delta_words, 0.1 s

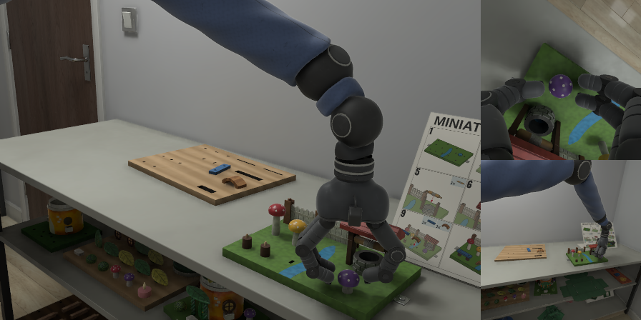R 187 434 742, 4 100 -1, -98 4 22, 44, tips 0 -34 159, 15 32 160, -15 32 160. Base. Camera 475, 1 30 95, 100 -2 0

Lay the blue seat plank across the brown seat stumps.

R left 3 up 27 away 6t500500500i500501500m500500500 B500500500
